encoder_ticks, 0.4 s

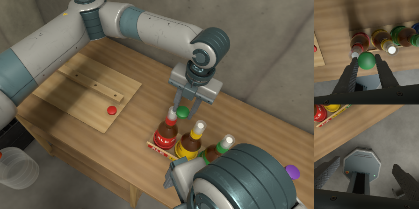R joints 105 18 -80 117 -71 96 -78, 442 -4 386, 0 0 -100, 0 -100 0, 128. L joints 86 47 -76 104 91 -102 97, 594 269 284, -1 0 -100, 63 -78 -1, 41. Torso joints 793. Base. Camera 334 -5 848, 28 48 -83, 92 -37 10
3239,2248,1138,3378,1240,3144,1156,128,3031,2577,1186,3235,3082,887,3148,41,793,0,0,2048

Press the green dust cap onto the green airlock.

3245,2247,1143,3373,1248,3148,1154,128,3063,2408,1161,3042,3058,894,3124,31,787,0,0,2048
